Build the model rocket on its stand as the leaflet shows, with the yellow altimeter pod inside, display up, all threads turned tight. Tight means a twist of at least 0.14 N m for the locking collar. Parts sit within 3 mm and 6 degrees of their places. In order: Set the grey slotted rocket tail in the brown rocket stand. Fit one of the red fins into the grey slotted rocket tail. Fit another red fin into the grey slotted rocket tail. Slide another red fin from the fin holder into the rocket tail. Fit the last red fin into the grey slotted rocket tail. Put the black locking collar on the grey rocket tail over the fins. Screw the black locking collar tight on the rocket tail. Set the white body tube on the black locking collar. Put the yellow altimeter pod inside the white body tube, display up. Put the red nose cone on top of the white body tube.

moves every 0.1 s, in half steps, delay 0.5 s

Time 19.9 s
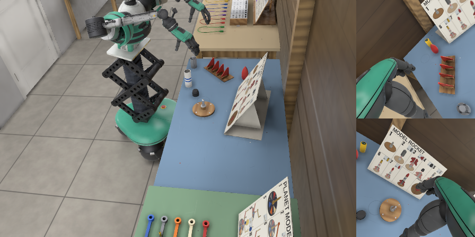C542 R493708616499600500592501461096t515488623i521606624m504606625r487607622l472604602e385664613 L513718716500600500408500539096t515512623i521394624m504394625r487393622l472396602e500694808

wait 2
Li501500500r500511501l500502501
Li502500500m501500500r500542494l502524507
Li502500500m502500500r502563467l506554496
Lr503548448l507560468
Ll504536455
Ll501509466
Ll500499488
Lr500500495l501499495
Ll501499497
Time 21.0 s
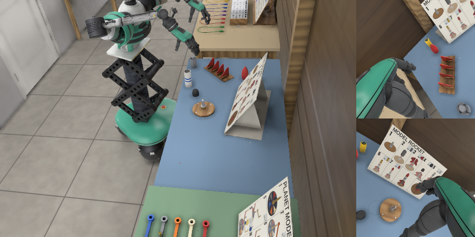C542 R493708616499600500592501461096t515488623i521606624m504606625r487607622l472604602e385664613 L513718716500600500408500539096t515512623i523394624m506394625r489458588l477452596e500694808

Ri501500500r500489501l500498501 Lr500500498l500500498
Ri502500500m501500500r500458494l502476507 Lr500500499l500500499
Rm502500500r502437467l506446496
Rm502500500r503452448l507440467
Ri501500500l504464455
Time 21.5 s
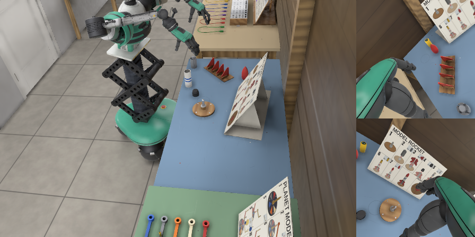C542 R493708616499600500592501461096t515488623i521606624m504606625r487607622l472604602e385664613 L513718716500600500408500539096t515512623i523394624m506394625r490460567l479461561e500694808

Rl501491467
Rl500501488
Rr500500495l501501495
R498500499l501501496
R492498491r500500498l501500498
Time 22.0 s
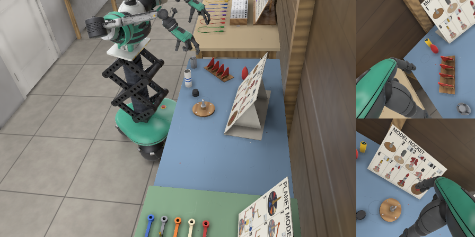C542 R493708616499600500592501461096t515488623i523605624m506606625r490540574l479537575e385664613 L513718716500600500408500539096t515512623i523394624m506394625r490460566l479461560e500694808

R483496479500502500500r500500499l500500499
R473496466498504499500e472512496
R463498456498506499500e464518495
R454498452500506500500e458530493
R448504450503504500500e455542490
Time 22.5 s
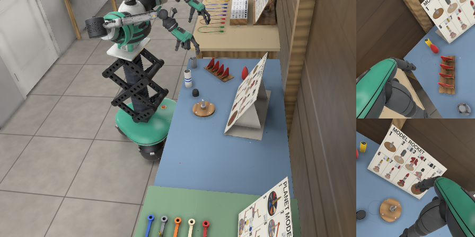C542 R492708616499600500592501461096t515488623i524605624m506606625r490540566l479539560e385664613 L513718716500600500408499539096t515512623i523394624m506394625r490460566l479461560e500694808

R447514454504502501500e455550490
R448520462504498501500e457558490
R455528473507494501500e466568489
R466534489507490501500e479574488
R481540505507484501500e491580488
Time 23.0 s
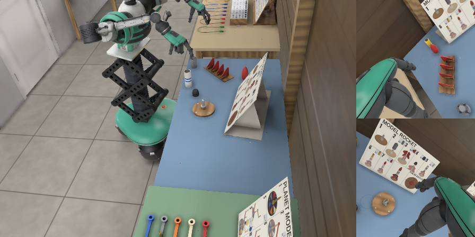C542 R481708604500600500590500457096t515488623i524605624m506606625r490540566l479539560e374672611 L513718716499600500408499539096t515512623i523394624m506394625r490460566l479461560e500695808

R496540522507476501500e506576489
R511536539507472501500e520572487
R522532553506468499500e536572490
R531522564501464498500e547566491
R536514571497462498500e556556493
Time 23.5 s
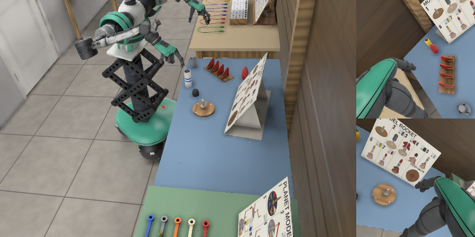C542 R471716599501600507593502464096t515488623i524605624m506606625r490540566l479539560e367692608 L513718716499600500408499539096t515512623i523394624m506394625r490460566l479461560e500695808

R538506575494462498500e562544495
R538500572492462497500e562532498
R533494568492466497500e557520498
R526492561492472497500e550512501
R520492549492476497500e542508502
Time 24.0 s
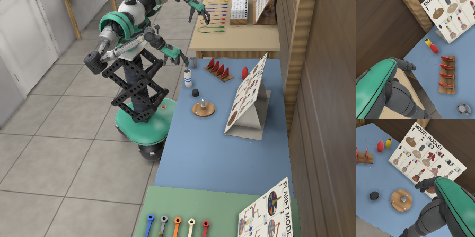C542 R477724614499600510600502495096t515488623i524605624m506606625r490540566l479539560e377710605 L513718716500600500408499539096t515512623i523394624m506394625r490460566l479461560e500694808

R515492537494482498500e532504502
R509496525496488499500e520502500
R504496511
R500498503
hold
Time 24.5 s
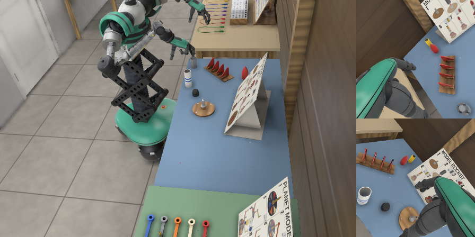C542 R486723630499600502597500524096t515488623i524605624m506606625r490540566l479539560e392715605 L513717716500600500408500539096t515512623i523394624m506394625r490460566l479461560e500694808

hold
R500502503i500498501
R505516526t500506501i500491501m500494500
R508530552t500511501i500486501m500488500
R511542571t500511501i500488500m500488500
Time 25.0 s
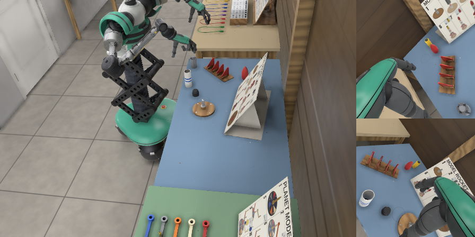C542 R487722634500600500596500529096t515488623i524605624m506606625r490540566l479539560e395715605 L513718716500600500408500539096t515512623i523394624m506394625r490460566l479461560e500694808

R514550584t500512500i500490500m500488500
R514552589t500512500i500496500m500488500
R514552589t500505500i500496500m500495500
R514552589i500501500
R513552591501500498500t500510500i500495500m500496500r500501499l500500499
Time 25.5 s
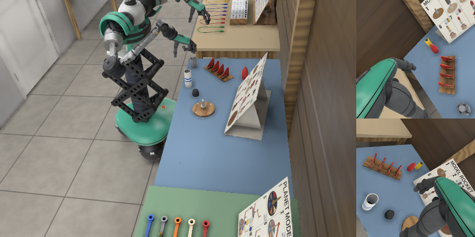C542 R489728643499600500596501529080t515498624i524591626m506595625r490540566l479539560e398718606 L513718716500600500408499539096t515512623i523394624m506394625r490460566l479461560e500694807

R511552590t500502500i500499500m500498500r500501500l500501500
R513552588t500507500i500497500m500496500l500501500
R514552589t500498500i500499500m501500500l500500501
R514554589i500499500m501500500
R513554588m500501500
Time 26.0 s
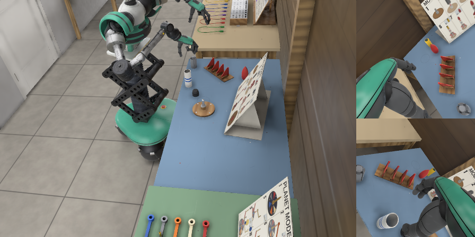C542 R493743668500600500596501529061t515509625i524586626m506585625r490540566l479539559e409728612 L513718716500600500408499539096t515512623i523394624m506394625r490460566l479461560e500694807

R513552588
R516552588
R514550587
R511542574
R507534556e521514534
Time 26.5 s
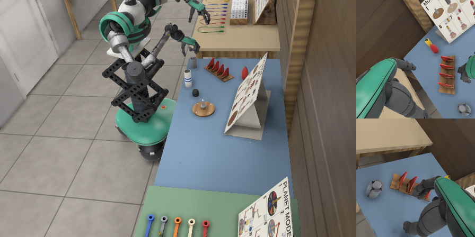C542 R496757692500600500596501529057t515511625i524583626m507583625r490541566l478539560e422738623 L513718716500600500408499539096t515512623i523394624m506394625r490460566l479461560e500694807

R504518531
hold
hold
R498500499
R500502500
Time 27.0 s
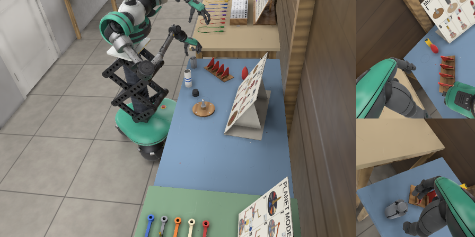C542 R500770713500600500596500529058t515511625i524583626m506584625r490541566l478539560e432745637 L513718716500600500408499539096t515512623i523394624m506394625r490460566l479461560e500694807

R500516497
R500532497
R500538497
R500538497
R500536500
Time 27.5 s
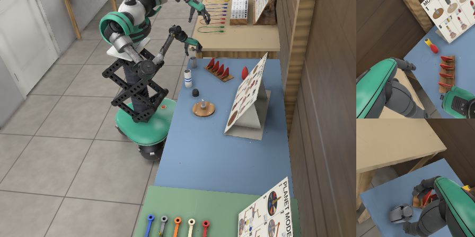C542 R500771714500600500596500529058t515511625i524583626m506584625r490541566l478539560e432745637 L513718716500600500408500539096t515512623i523394624m506394625r490460566l479461560e500694807

R500532500
R498520499
hold
R500498500
hold
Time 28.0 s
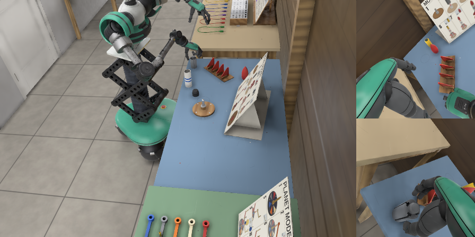C542 R500780713500600500596500529058t515511625i524583626m506584625r490541566l478539560e429748637 L513718716500600500408499539096t515512623i523394624m506394625r490460566l479461560e500695808

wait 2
Rt500505500i500496500m500495500
hold
Ri500496500m500495500
Rt500504500i500495500m500495500
Rt500504500i500495500m500495500
Rt500504500i500494500m500495500
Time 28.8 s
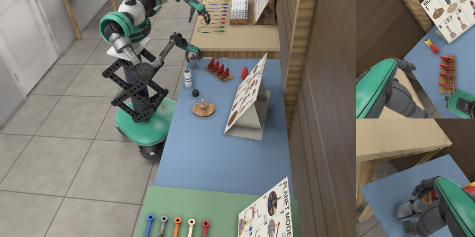C542 R500783713500600500596500529056t515512625i524582626m506582625r490541566l478539560e428749637 L513718716500600500408499539096t515512623i523394624m506394625r490460566l479461560e500694808

Rt500504500i500494500m500495500
Rt500504500i500494500m500495500
Rt500501500i500498500m500499500
Rt500509498i500496498m500497498r500500499l500500499
Rt501518496i499492498m500493497r500500497l501500497
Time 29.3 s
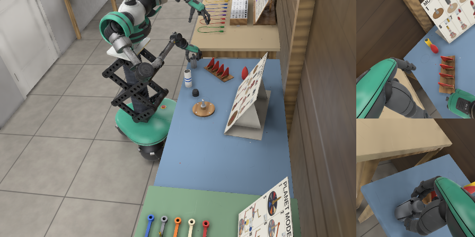C542 R500783713500600500596500529040t515518625i524574626m506574625r490541566l478539560e428749637 L513718716500600500408499539096t515512623i523394624m506394625r490460566l479461560e500694808

Rt502523494i499489497m500490496
R500486500t502521495r500500497l501501497
R500462500t502521495i498488498m499489497r500500497
R501442496l500500498
R500438487r500500497l500500498
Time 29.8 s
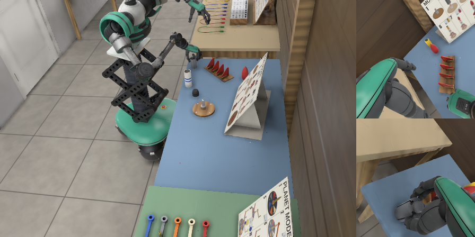C542 R500783713500600500596500529036t515520624i524571625m506571625r490541565l479539559e428749637 L513718716500600500408499539096t515512623i523394624m506394625r490460566l479461560e500695808

R503446464500502500500e502474474
R504462432500504500500t501521495i499491498r500501497l500501498
R506474411500506500500
R506482401502508501500r499501498l500501498
R508486398500508503500
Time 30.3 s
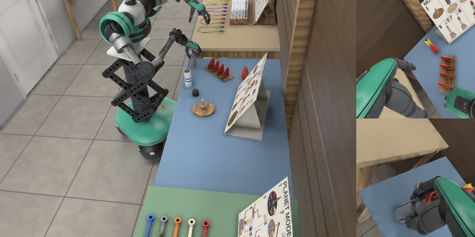C542 R500772712500600500596500529033t516521624i523569626m506571625r490540560l479540555e430746636 L513718716500600500408499539096t515512623i523394624m506394625r490460566l479461560e500694808

R510486396499506502500
R510486396498506499500r500501499l500501499
R507488396500508500500
R507488396500508500500e457468464
R508486395500508500500
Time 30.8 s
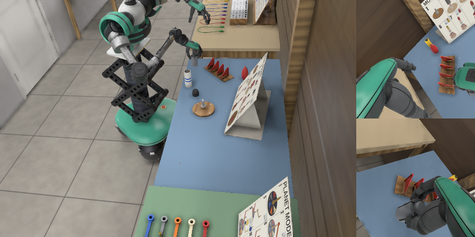C542 R502765689500600501597500524033t516522624i524569626m506571625r490542557l478541552e421740624 L513718716500600500408499539096t515512623i523394624m506394625r490460566l479461560e500694808

R510486396500506500500
R508486398500506500500
R508486398498508499500
R508486395497508500500
R508486395499508502500
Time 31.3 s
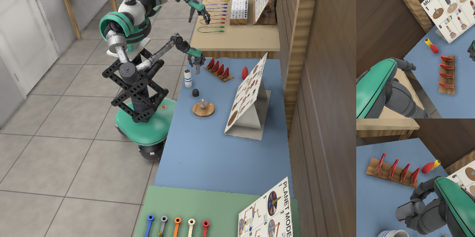C542 R504762660500600500599500517033t516522624i524569626m506571625r490542556l478542551e409732614 L513718716500600500408499539096t515512623i523394624m506394625r490460566l479461560e500695808

R507486396500508500500t500521495r500501500
R508488398500508500500
R508486398498508499500
R507488399498506499500
R507494402500506500500
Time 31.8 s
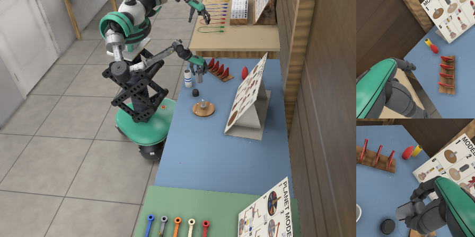C542 R506758632500600500599500510033t516522624i524569626m506571625r490542556l478542551e402727609 L513718716500600500408500539096t515512623i523394624m506394625r490460566l479461560e500695808

R506510424500506500500
R503532460
R501536488e497504500
hold
R500502500 L499498502
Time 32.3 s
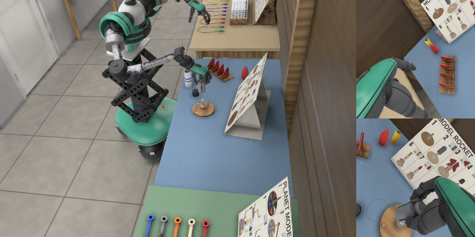C542 R508756604500600500600500504033t515522624i524569626m506571625r490543556l478542551e403724609 L513718716500600500408500539096t515512623i523394624m506394625r490460566l479461560e500695808

hold
hold
R497502508498504499500
R496508512498506499500
R495516509497504500500
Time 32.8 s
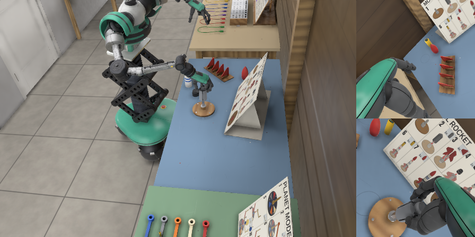C542 R509762599500600500600500503033t515522624i524569626m506571625r490543556l478542551e403724609 L513718716500600500408500539096t515512623i523394624m506394625r490460566l479461560e500695807

R498526503
R500536500
R500544500
R500546500
R500540500
R499524502
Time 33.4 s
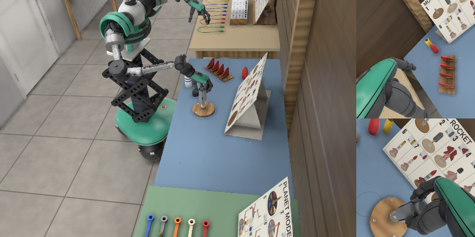C542 R508764600500600498600500500033t515522624i524569626m506571625r490543556l478542551e401726609 L513718716500600500408500539096t515512623i523394624m506394625r490460566l479461560e500695808

hold
hold
hold
R500502500t500511498i499495499m500494499
Rt500501500i500500501m500499500
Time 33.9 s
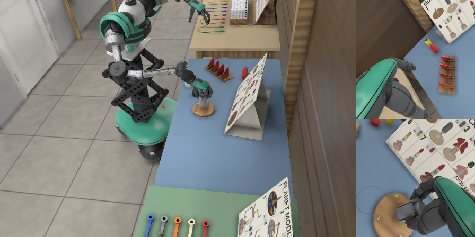C542 R508775600500600498600500500033t515522624i524569626m506571625r490543556l478542551e401729610 L513718716500600500408499539096t515512623i523394624m506394625r490460566l479461560e500695808

Rt500499500i500501500m500501500
Rt500499500i500502500m500502500
Rt500498500m500502500
Rt500498500i500503500m500503500
Rt500494500i500508500m500506500r500498503l501498502
Rt500496500m500504500r500497504l500499503
Rr500498507l501498505
Rm501501500l500499504
Rr500500504
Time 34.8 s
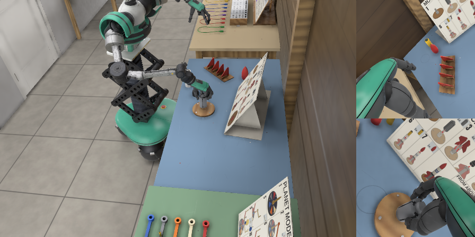C542 R508776600500600498600500500039t515519624i523571626m506574626r490543556l478542551e401729610 L513718716500600500408499539096t515512623i523394624m506394625r490460566l479461560e500695808

Rl500500502
Rr500500502
Rl500500502
hold
hold
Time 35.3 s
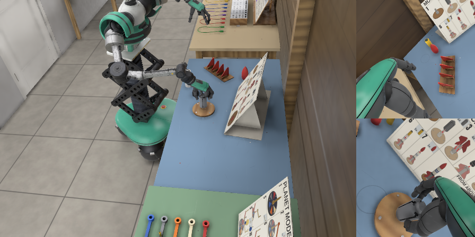C542 R508776600500600498600500500049t515514624i524579626m506579626r490540563l478540557e401729610 L513718716500600500408499539096t515512623i523394624m506394625r490460566l479461560e500695808

R500472500t500496500i500505500m500504500l501499501
R500446500
R500434503501502498500
R504438511503504500500
R520460536507516498500
R535490565512526497500
R543508581514532498500
